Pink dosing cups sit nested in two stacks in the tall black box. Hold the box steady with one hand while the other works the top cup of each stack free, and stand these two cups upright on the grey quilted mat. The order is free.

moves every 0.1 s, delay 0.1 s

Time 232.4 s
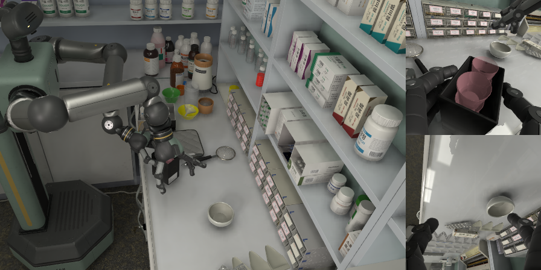C541 R490717435531589465575500567100t500439646i523598633m500557647r477598633e404647426 L477732475587535464466488407066t500547645i523469646m500464647r477459647e416682576

Rt500506500m500489500 Lt500510500i500484500m500486500r500491500
Rt500507500m500489496 Lt500506500i500484500r500493500
Rt500508500m500489491 Lt500502500
Rt500509500m500489487 Lt500499500r500499500
Rt500509498m500491488 Lt500498500
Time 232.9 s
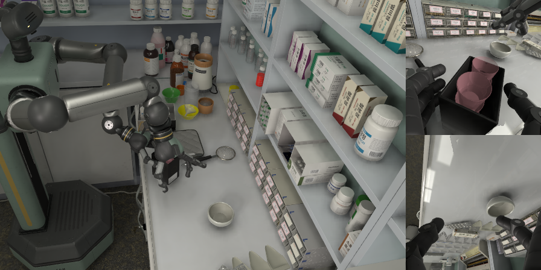C541 R490717435531589465575500567073t500448645i523598633m500538641r477598633e404647426 L477732475587535464466488407087t500555645i523452646m500451647r477450647e416682576

Rt500509494m500496493 Lt500497500
Rt500509491m500497496
Rt500509489m500499499
Rt500507490
Rt500503494
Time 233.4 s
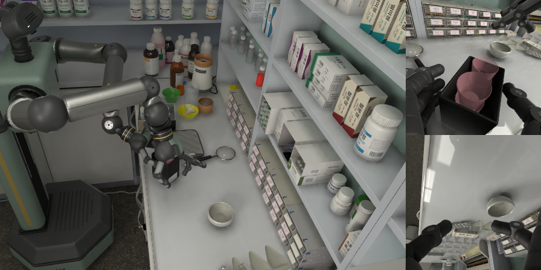C541 R490717435531589465575500567051t500462636i523598633m500531631r477598633e404647426 L477732475587535464466488407084t500552645i523451646m500450647r477450647e416682576

Rt500502496
Rt500502497
Rt500500503i500504496m500497499r500504496
Rt500503502i500502498m500492497r500502498
Rt500501500i500505496m500499500r500505496
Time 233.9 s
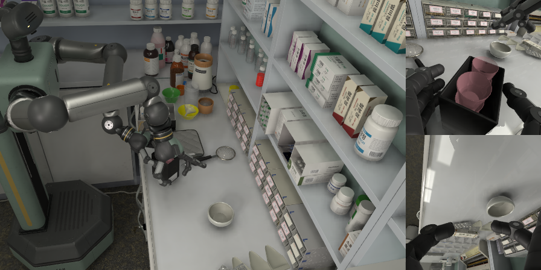C541 R490717435531589465575500567046t500466631i523598633m500530630r477598633e404647426 L477732475587535464466488407084t500552645i523451646m500450647r477450647e416682576

Rm500503501r500502498
R498499502t500500498
R497499505501501500500r500504496
R495498510501503501500t500500499m500501500e503493508
R494498514502504501500r500506495e504489512 L499499501
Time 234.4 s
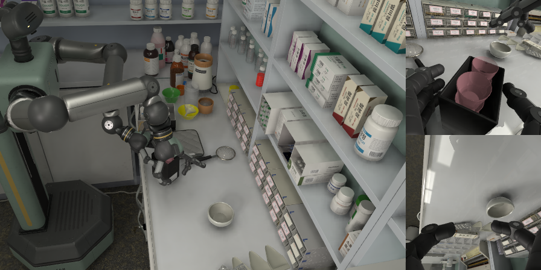C541 R490717436530589466576500566046t500467629i523602630m500531631r477597634e405647427 L477732475587535464466488407084t500552645i523451646m500450647r477450647e416682576

R493497518503505501500e504490512 L499499501500500499500
R491497521503507502500r500503497e505491514 L498502501500502498500
R490497523504507502500r500502498e505491515 L496504502501504497500
R489498526505508502500e505491516 L495507504502505495500e502500508
R488497527505508502500e505491516 L495508504502506494500e503502510
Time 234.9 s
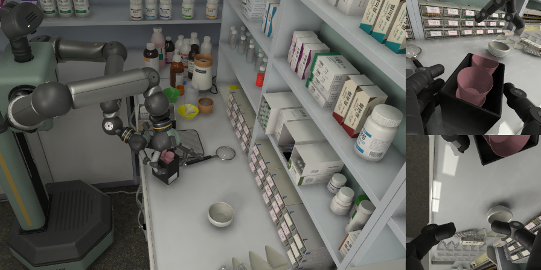C541 R485716447523592468583499556046t500467629i523602630m500531631r477602630e406641434 L476733475586532461462491408084t500552645i523451646m500450647r477450647e416681577

R489497527504508502500e506492516 L494509503502506494500e502500508
R490497526504508502500e506493515 L495507504501505495500e501497505
R489498524504507502500e505494514 L495507503501505496500e500496504
R490498522504507502500e504495512 L496505502501504496500t500498500i500503500m500502500r500502500e500498503
R491498521504506502500e505496511 L497504502501503497500t500495500i500506500m500505500r500505500e501500503
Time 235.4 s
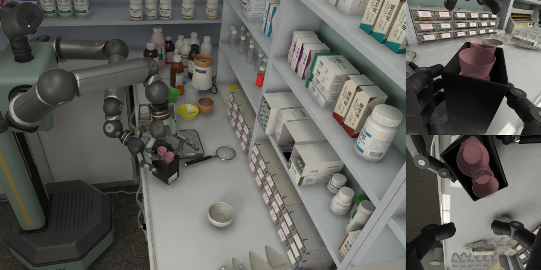C541 R480715461515595472590498543046t500467629i523602630m500531631r477602629e408636442 L474738477585526454452498412084t500552645i523451646m500450647r477450647e416680581

R492498520503506502500e505498509 L498503503501502498500t500491500i500510500m500509500r500509500e501500503
R492500519503505501500e504498509 L498501502t500489500i500511500m500511500r500511500e500500502
R493502517503504501500e502496510 Lt500491500i500512500m500512500r500512500e500501500
R494503514502504501500e501495511 Lt500493500i500510501m500512500r500512500
R494505512502503501500e503498508 Lt500494500i500505501m500505500r500505500
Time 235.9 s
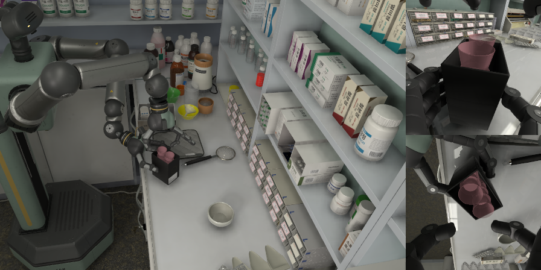C541 R476716471510597476594499534046t500467629i523602630m500531631r477602629e409634447 L473739477584524452450500413061t500542645i523464646m500463647r477463647e417680582

R496507511 Lt500500499i500499500m500500499r500500499
R497508509501501500500 Lt500493499i500501499m500501499r500501499
R497507507 L499499501500501500500t500487498i500505499m500505499r500506499
R497505506 L499499501t500483497i500508498m500508499r500508499
R498504505 Lt500484498i500508499
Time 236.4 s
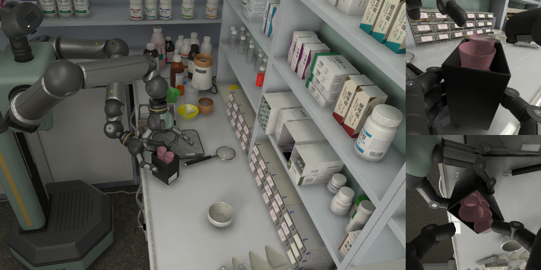C541 R474720475509597477595499531046t500467629i523602630m500531631r477602629e410634449 L473739477584524451450500414058t500541645i523465646m500465646r477464646e417680582

R498504503 Lt500484498i500509499m500509499r500510499
R498502502
hold
Lr500509499
hold
R499500500
R499502500500499500500
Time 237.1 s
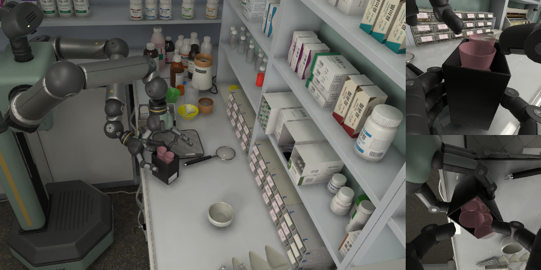C541 R474722476509597477595499531046t500467629i523602630m500531631r477602629e411634449 L473739477584524451450500414057t500540645i523466646m500466646r477465646e417680582

R498504499500498500500
R498506498500498500500
R498506499500498500500
R498505500
R498504500500499500500
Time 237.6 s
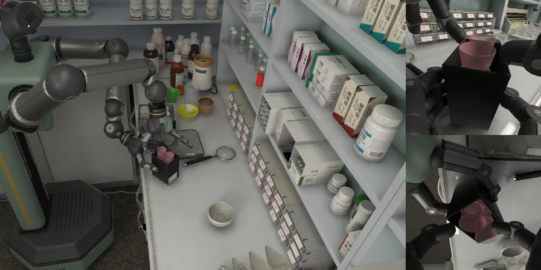C541 R474725476509597478594499534046t500467629i523602630m500531631r477602629e411636447 L473739477584524451450500414057t500540645i523466646m500466646r477465646e417680582

R499503500
R499502501
R499501501
hold
Rt500504501m500498500
Rt500508501m500494500
R499501501500500499500t500511501m500491500
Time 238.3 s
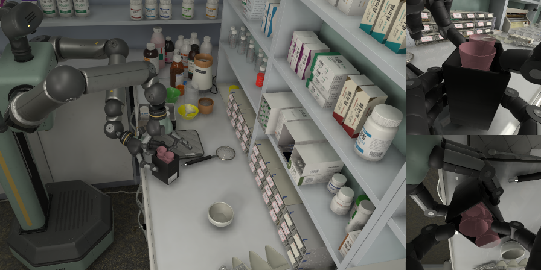C541 R474726475509597478594499535045t500467628i523602630m500531631r477602629e412637447 L473739477584524451450500414057t500540645i523466647m500466646r477465646e417680582

Rt500511500m500489500
Rt500500499i500500499m500498499
Rt500500499i500498502m500497498r500495504
Ri500495504r500494505
Ri500496504r500494505
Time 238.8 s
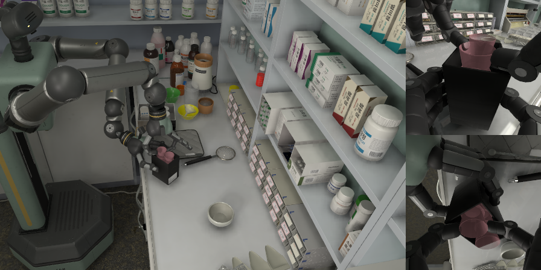C541 R474727475509597478594499535031t500475628i523600632m500524630r477601630e412637446 L473739477584524451450500414057t500540645i523466647m500466646r477465646e417680582

Rt500501500r500494505
Rr500494504
Rr500496503
Ri500501499
R499498500m500497500r500499501
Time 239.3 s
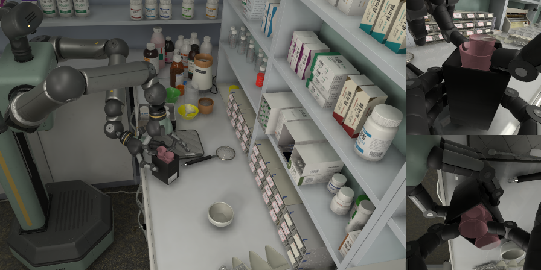C541 R474727475509597478594499535030t500475628i523594636m500524630r477592637e412637446 L473739477584524451450500414057t500540645i523466647m500466646r477465646e417680582

hold
R499498501
hold
Rt500502500m500497499r500501499
R498498501
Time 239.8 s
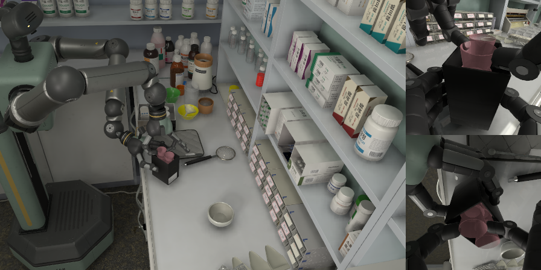C541 R474726475510597478594499535030t500475628i523593637m500523631r477591638e412637446 L473739477584524451450500414057t500540645i523466647m500466646r477465646e417680582

R498497501
Rr500499500
hold
R499498501
hold
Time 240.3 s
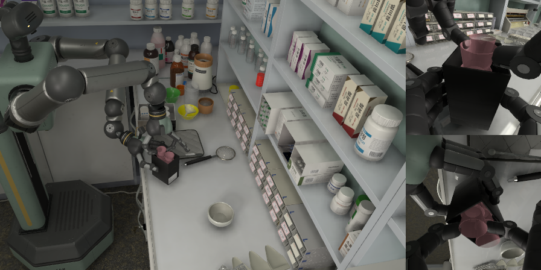C541 R474726475510597478594499535030t500475629i523593637m500523631r477591638e411636446 L473739477584524451450500414057t500540645i523466647m500466646r477465646e417680582

R499498501
R499498500
hold
R499498501
R498497501
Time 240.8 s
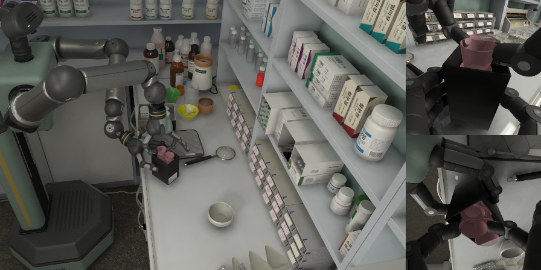C541 R474725475510597478594499535030t500475629i523593637m500523631r477590638e411636446 L473739477584524451450500414057t500540645i523466647m500466646r477465646e417680582

R498496501
R499494501
R499492501
R499490501
R499488500
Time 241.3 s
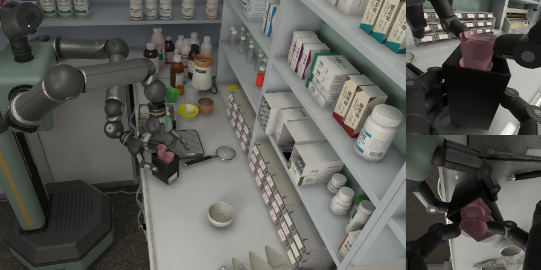C541 R474723475510597478594499535030t500475629i523593637m500523631r477590638e411635447 L473739477584524451450500414057t500540645i523466647m500466646r477465646e417680582

R498483500e496492507
R498481501
R499486501
R499493501
hold
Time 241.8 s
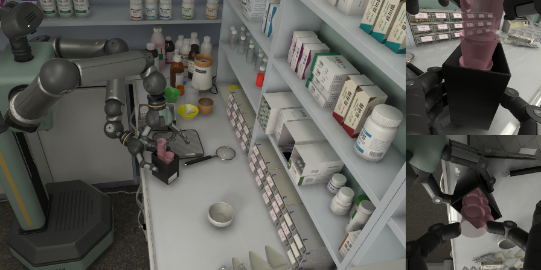C541 R474716475510597478594499535030t500475629i523593637m500523631r477590638e408632448 L473739477584524451450500414057t500540645i523466647m500466646r477465646e417680582

hold
Li500508498m500507499r500508499
Lt500492499i500504499m500504500r500504500
Lt500501500i500500501m500500501r500500501
Li500499500m500499500r500499500
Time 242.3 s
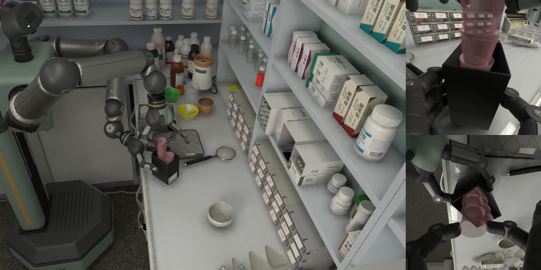C541 R474715475510597478594499535030t500475629i523593637m500523631r477590638e408632448 L473739477584524451450500414057t500541645i523466646m500465646r477465647e417680582

Lt500501500
Li500499500m500499500r500499500
Lt500501500i500498500m500498500r500498500
Lt500505500i500494500m500494500r500494500
Lt500506500i500492500m500493500r500494500
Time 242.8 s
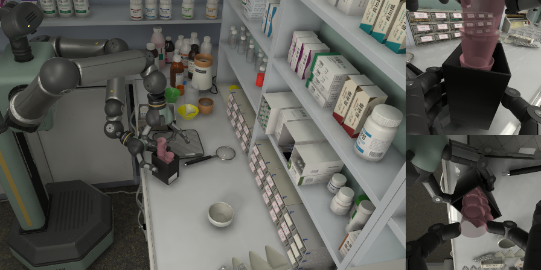C541 R474715475510597478594499535030t500475629i523593637m500523631r477590638e408632448 L473739477584524451450500414062t500543645i523464647m500463647r477463647e417680582

Lt500504500
Lt500501500
Lt500498500
hold
hold
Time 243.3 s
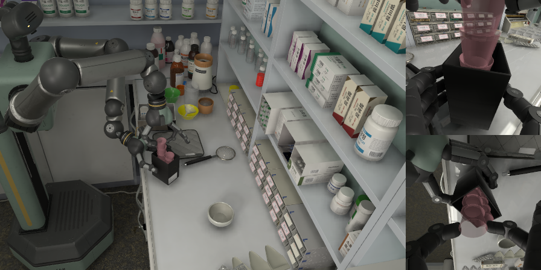C541 R474715475510597478594499535030t500475629i523593637m500523631r477590638e408632448 L473739477584524451450500414072t500547645i523457647m500457647r477457647e417680582

Lr500499500
Lt500504502i500491501m500495501r500490500
Lt500514503i500475499m500485502r500477499
Lt500523502i500453490m500476501r500457492
Lt500525499i500453484m500475499r500456487
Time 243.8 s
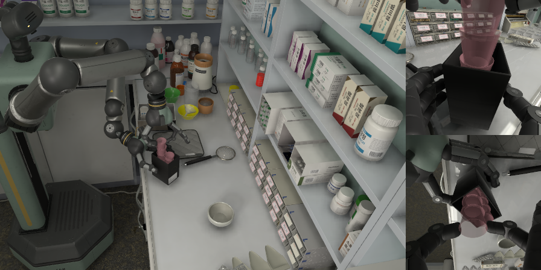C541 R474715475510597478594499535030t500475629i523593637m500523631r477590638e408632448 L473739477584524451450500414081t500550646i523447648m500451648r477448647e417680582

Li500471488m500483498r500467486
Lt500511497i500486491r500483490
Li500492494m500497499r500491494
Lt500503499r500494495
Lt500500499m500500499
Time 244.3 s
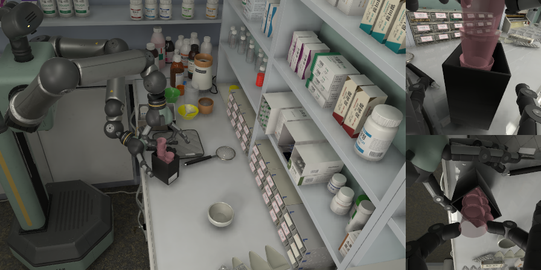C541 R474715475510597478594499535030t500475629i523593637m500523631r477590638e408632448 L473739477584524451450500414126t500574645i523401632m500427647r477401632e417680582

R499500501 L498494501499499499500t500495500m500504500r500498498
R499502501 L498487501498499497500t500492500m500508500
R498503500 L497483501498499496500t500490500m500510500
R498503500 L497483502497498497500t500489500m500510500
R499502501 L497483502497498497500t500491500m500510500
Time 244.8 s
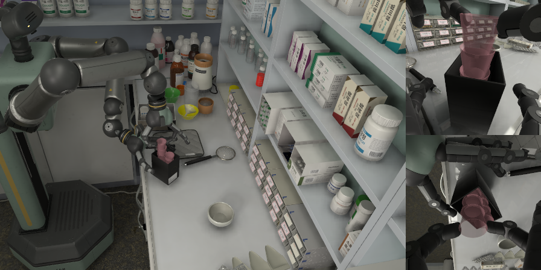C541 R474716475510597478594499535030t500475629i523593637m500523631r477590638e408632448 L473735477585520452451500413116t500568645i523399631m500434647r477398629e416678582

R499502501 L498484502498499497500t500493500m500511500
R499502501 L498485501498499497500t500494500m500511500
R498502501 L497487501498499497500t500494500m500511500
R498501501 L497489501498499498500t500494500m500511500
R499500501 L498490502498499498500t500493499m500511499
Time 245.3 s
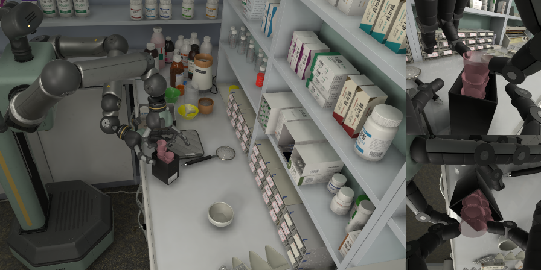C541 R474718475510597478594499535030t500475629i523593637m500523631r477590638e409633448 L472727478587514453453499412089t500557646i523399631m500450647r477398629e416675583

R499500501 L498492502499499498500t500492499m500511499
L498494501t500491500m500510500
L499496500t500491500m500505501
Lt500491500m500504500
Lt500491500m500502500
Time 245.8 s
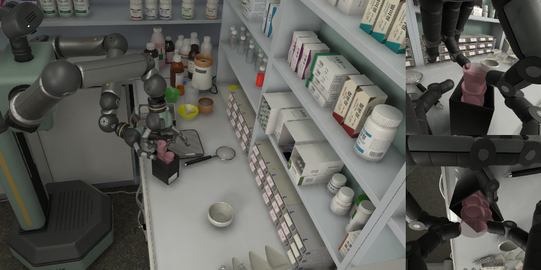C541 R474719475510597478594499535030t500475629i523593637m500523631r477590638e409633448 L472724478588511454454498411064t500547645i523399631m500465647r477398629e416675583

Lt500491500
Lt500496500
Lt500495500
Lt500497499i500499499m500506499r500500501
Lt500499500i500498498m500501500r500499500
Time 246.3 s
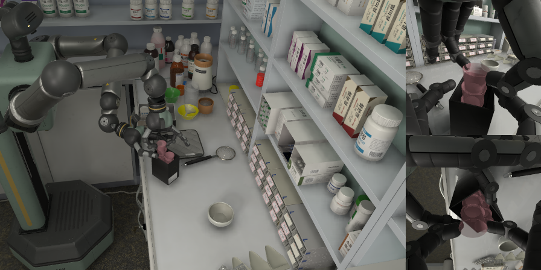C541 R474719475510597478594499535030t500475629i523593637m500523631r477590638e409633448 L472724478588511454454498411053t500537645i523399631m500467647r477398629e416675583

Lt500499500
Lt500499500
Lm500498500
Lm500499500
hold
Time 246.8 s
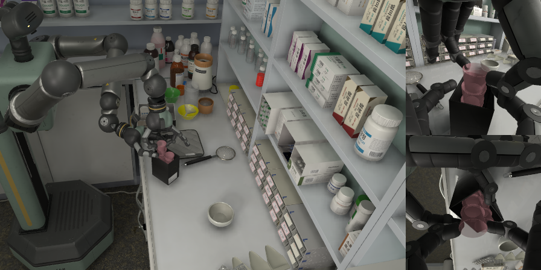C541 R474719475510597478594499535030t500475629i523593637m500523631r477590638e409633448 L472724478588511454454498411050t500535645i523399631m500468646r477397629e416675583

hold
hold
Rm500496498 Lt500498500i500498498m500502500
Rt500503499i500502499m500495498r500498502 L498499501t500499500m500501500
Ri500501499r500496503 L498500502t500496499i500499499m500506499r500502502
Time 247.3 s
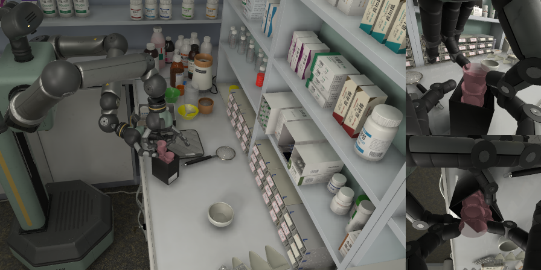C541 R474719475510597478594499535030t500475629i523593637m500523631r477590638e409633448 L472724478588511454454498411050t500535645i523399631m500467646r477397629e416675583

Ri500499500r500495503 L498501502t500499500i500498498m500501500r500501500
Rm500495498r500495503 L499501501t500499500m500501500r500501500
Rt500503499i500495503r500496502 Lt500494499i500499499m500507499r500502501
Ri500493504r500497502 L499500500t500499500i500497497m500501500r500498499
L498500501t500498500i500497497m500503500
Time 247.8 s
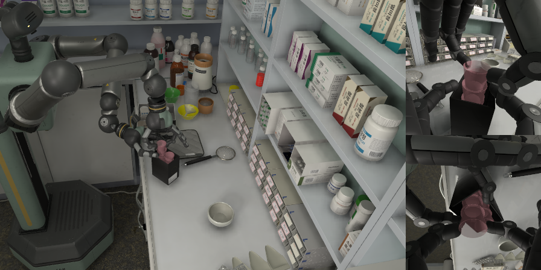C541 R474719475510597478594499535029t500476629i523591638m500523630r477585642e409633448 L472724478588511454454498411043t500532645i523401632m500471646r477399630e416675583

Ri500494503r500498501 L498500501t500500501m500497501
L499500501i500496496
L499501501
L499501501
L499499501
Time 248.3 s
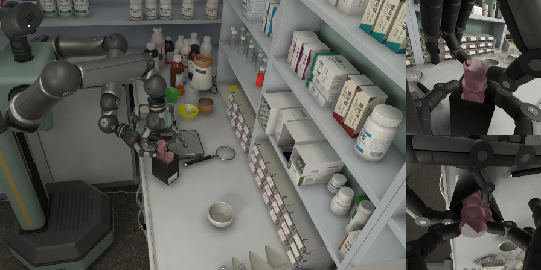C541 R474718475510597478594499535029t500476629i523583642m500523630r477582643e409633448 L472725478588511454454498411041t500530645i523401632m500472647r477397629e416675583

hold
hold
Lt500501500
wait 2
Lt500498500i500496497m500501500
Lt500494500m500505500
Lt500491500m500508500
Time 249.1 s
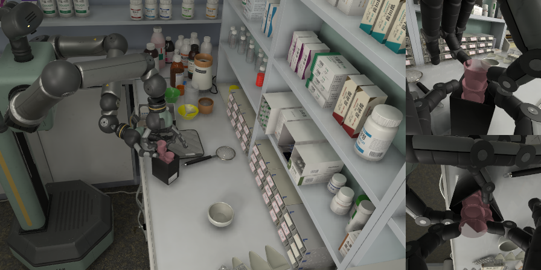C541 R474719475510597478594499535029t500476629i523583642m500523630r477582643e409633448 L472725478588511454454498411041t500531645i523401632m500472647r477397629e416675583

Lt500494500m500505500
Lt500494500m500505500
Lt500497499m500504499
Lt500493498i500503502m500511497r500502502
Lt500489496i500506505m500517494r500506505
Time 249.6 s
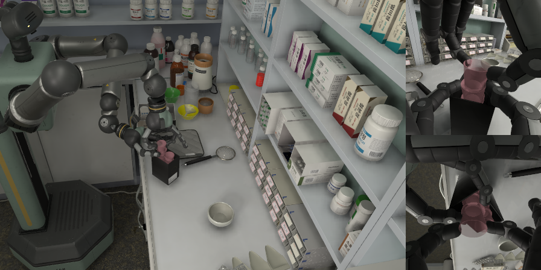C541 R474719475510597478594499535029t500476629i523583642m500523630r477582643e409633448 L472725478588511454454498411031t500525646i523397629m500476647r477397629e416675583

Lt500493498i500506505m500510497r500508507
Lt500495499i500506505m500507498r500507506
Li500506505r500506505
R499500501 Li500507505
Lt500495498i500506504r500503502
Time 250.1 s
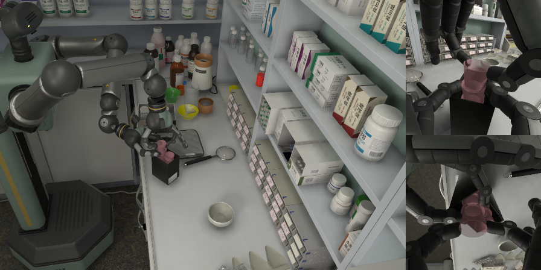C541 R474719475510597478594499535029t500476629i523583642m500523630r477582643e409633448 L472725478588511454454498411028t500524645i523405636m500478646r477406636e416675583

R499498501
Li500504502
R498496501 Li500504502r500502501
R498495500
R499494500 Li500504502r500503502
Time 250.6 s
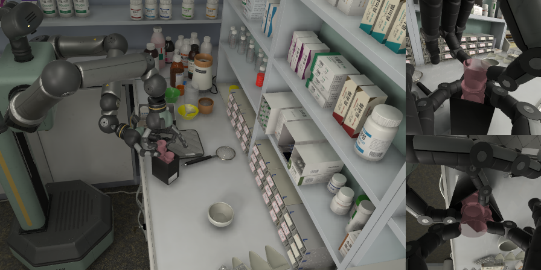C541 R474718475510597478594499535029t500476629i523583642m500523630r477582643e409633448 L472725478588511454454498411028t500524645i523413641m500478647r477409639e416675583

R499494501 Lr500504502
R499491501
R499487501
R499486501 Lr500503502
R498488501
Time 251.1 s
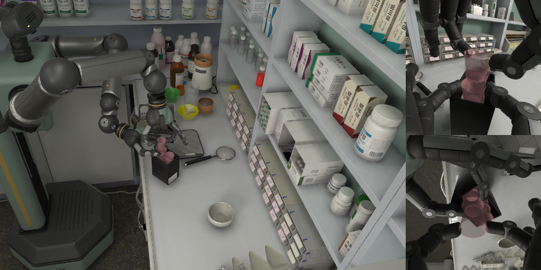C541 R474714475510597478594499535029t500476629i523583642m500523630r477582643e408632449 L472725478588511454454498411028t500524645i523417643m500478647r477414641e416675583

R498493501 L499500500
hold
hold
R501495511 L499499501t500494499i500502501m500510497
R503490523e502490524 L498498501t500493498i500503502m500512496r500501500
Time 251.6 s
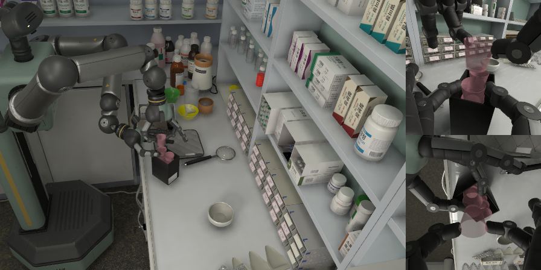C541 R474711475510597478594499535029t500476629i523583642m500523630r477582643e407631449 L472725478588511454454498411028t500524645i523417643m500478647r477417643e416675583

R504487534501500500500e502486535 Lt500492498i500504502m500513496
R505485541e505490537 L499498502499500499500t500494498i500502501m500511496
R504488541501500500500e509497535 Lt500498499i500499499m500503499r500499500
R504493541e507497536 L499499500t500501500m500499500
R504501539501500500500e506498535 Li500498499
